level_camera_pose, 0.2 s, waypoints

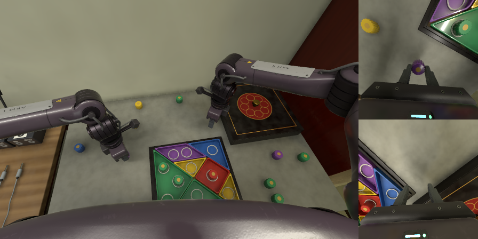R 153 616 396, 0 100 0, 46 0 89, 50. L -220 615 238, 0 100 0, 52 0 -85, 35. Base. Camera 1498, 0 84 54, 100 0 0
R538654349500600500546500589050 L445654310500600500552500415035 B500500500

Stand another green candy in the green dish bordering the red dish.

L445654310500600500552500415033 B492512444
